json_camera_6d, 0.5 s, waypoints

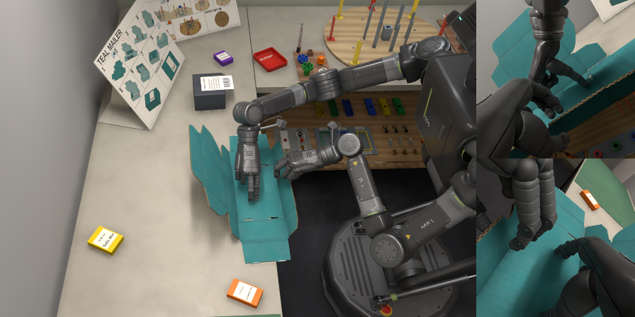R 43 75 1464, -3 68 73, 6 73 -68, 96, tips 15 -10 123, 24 104 125, 5 107 125, -10 40 66, -21 39 60. L 145 53 1443, -40 63 67, 91 21 36, 28, tips 15 -25 124, 24 -68 125, 6 -68 125, -10 -40 66, -21 -39 59. Base. Camera 1922, 2 -66 -75
{"right": {"position": [0.043, 0.075, 1.464], "rotation": [0.998, -0.018, 0.062, 0.055, 0.735, -0.676], "gripper": 0.096, "thumb": [0.015, -0.010, 0.123], "index": [0.024, 0.104, 0.125], "middle": [0.005, 0.107, 0.125], "ring": [-0.010, 0.040, 0.066], "little": [-0.021, 0.039, 0.060]}, "left": {"position": [0.145, 0.053, 1.443], "rotation": [-0.083, -0.751, 0.655, 0.911, 0.209, 0.355], "gripper": 0.028, "thumb": [0.015, -0.025, 0.124], "index": [0.024, -0.068, 0.125], "middle": [0.006, -0.068, 0.125], "ring": [-0.010, -0.040, 0.066], "little": [-0.021, -0.039, 0.059]}, "base": [0.000, 0.000, 0.000]}

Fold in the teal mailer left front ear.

{"right": {"position": [0.043, 0.082, 1.474], "rotation": [0.998, -0.023, 0.052, 0.051, 0.758, -0.651], "gripper": 0.096, "thumb": [0.014, -0.011, 0.123], "index": [0.024, 0.104, 0.125], "middle": [0.004, 0.107, 0.126], "ring": [-0.010, 0.040, 0.067], "little": [-0.021, 0.039, 0.060]}, "left": {"position": [0.147, 0.098, 1.402], "rotation": [-0.025, -0.753, 0.658, 0.916, 0.246, 0.317], "gripper": 0.028, "thumb": [0.015, -0.025, 0.124], "index": [0.024, -0.067, 0.125], "middle": [0.006, -0.067, 0.125], "ring": [-0.010, -0.040, 0.066], "little": [-0.021, -0.039, 0.059]}, "base": [0.000, 0.000, 0.000]}
